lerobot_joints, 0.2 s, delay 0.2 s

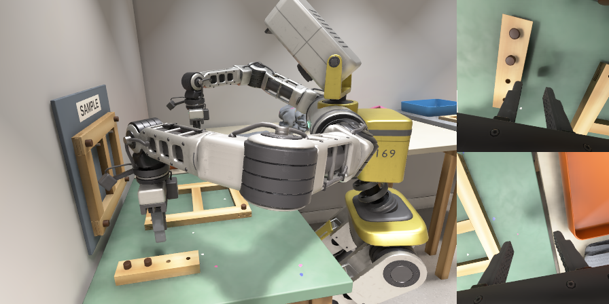R joints 117 26 -108 84 -65 88 -147, 484 -115 132, 0 0 -100, 35 -94 0, 60. L joints 117 65 -113 102 101 -89 56, 427 337 69, 0 0 -100, 36 -93 0, 32. Torso joints 267. Base. Camera 166 802 408, 21 -92 -32, -98 -21 -5
{"right_j1.pos": 117.2, "right_j2.pos": 26.0, "right_j3.pos": -107.6, "right_j4.pos": 83.6, "right_j5.pos": -65.3, "right_j6.pos": 88.1, "right_j7.pos": -146.9, "right_grip.pos": 55, "left_j1.pos": 117.2, "left_j2.pos": 65.2, "left_j3.pos": -113.5, "left_j4.pos": 102.2, "left_j5.pos": 101.3, "left_j6.pos": -89.2, "left_j7.pos": 55.6, "left_grip.pos": 29, "t1.pos": 267.0, "forward.pos": 0.0, "left.pos": 0.0, "turn_left.pos": 0.0}

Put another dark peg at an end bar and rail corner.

{"right_j1.pos": 117.1, "right_j2.pos": 26.0, "right_j3.pos": -107.6, "right_j4.pos": 83.6, "right_j5.pos": -65.4, "right_j6.pos": 88.0, "right_j7.pos": -146.9, "right_grip.pos": 55, "left_j1.pos": 118.0, "left_j2.pos": 67.6, "left_j3.pos": -115.5, "left_j4.pos": 95.1, "left_j5.pos": 100.2, "left_j6.pos": -89.9, "left_j7.pos": 46.1, "left_grip.pos": 29, "t1.pos": 267.7, "forward.pos": -0.1, "left.pos": 0.0, "turn_left.pos": 0.0}
